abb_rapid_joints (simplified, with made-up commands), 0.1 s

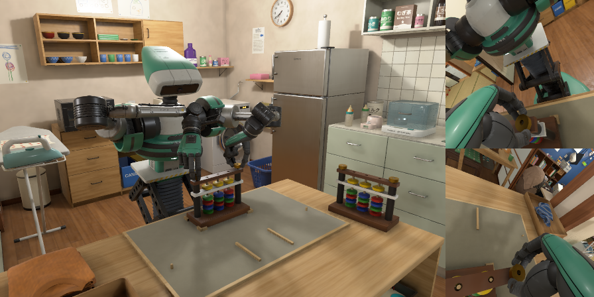R joints 126 38 -100 125 79 -103 119, 438 -103 189, 1 1 -100, 80 -60 0, 21, tips 16 27 124, 24 62 126, 6 65 125, -10 43 56, -22 42 51. L joints 102 30 -80 84 129 -108 -94, 436 75 190, -1 0 -100, 93 37 -1, 22, tips 15 -28 124, 24 -66 126, 6 -65 126, -10 -42 57, -22 -41 51. Torso joints 206. Base. Camera 1298 -607 557, -78 56 -27, 59 81 -2
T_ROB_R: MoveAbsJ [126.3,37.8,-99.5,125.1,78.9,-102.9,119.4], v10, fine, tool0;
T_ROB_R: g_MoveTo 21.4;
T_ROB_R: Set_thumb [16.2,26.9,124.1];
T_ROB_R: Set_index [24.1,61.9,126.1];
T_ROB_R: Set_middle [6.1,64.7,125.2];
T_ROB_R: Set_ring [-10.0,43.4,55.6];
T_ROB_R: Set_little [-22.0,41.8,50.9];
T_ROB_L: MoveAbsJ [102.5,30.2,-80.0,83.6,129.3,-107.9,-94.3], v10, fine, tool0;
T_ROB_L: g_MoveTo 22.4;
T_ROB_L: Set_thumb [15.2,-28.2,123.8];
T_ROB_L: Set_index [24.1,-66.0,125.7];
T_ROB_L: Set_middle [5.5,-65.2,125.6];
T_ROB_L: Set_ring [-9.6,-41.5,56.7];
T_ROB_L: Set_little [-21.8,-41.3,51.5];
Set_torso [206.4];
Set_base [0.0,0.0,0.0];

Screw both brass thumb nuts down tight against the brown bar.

T_ROB_R: MoveAbsJ [126.3,39.5,-99.1,126.4,78.4,-101.4,116.0], v80, fine, tool0;
T_ROB_R: g_MoveTo 23.0;
T_ROB_R: Set_thumb [16.1,26.6,123.8];
T_ROB_R: Set_index [23.7,62.5,125.9];
T_ROB_R: Set_middle [6.0,66.7,125.2];
T_ROB_R: Set_ring [-10.1,43.7,55.4];
T_ROB_R: Set_little [-21.6,41.9,51.1];
T_ROB_L: MoveAbsJ [102.4,31.7,-79.7,85.0,129.2,-105.6,-91.2], v60, fine, tool0;
T_ROB_L: g_MoveTo 24.2;
T_ROB_L: Set_thumb [15.2,-26.2,123.8];
T_ROB_L: Set_index [24.1,-66.5,125.3];
T_ROB_L: Set_middle [5.5,-65.6,125.1];
T_ROB_L: Set_ring [-9.6,-41.1,58.0];
T_ROB_L: Set_little [-21.6,-40.8,52.6];
Set_base [0.1,0.0,0.0];
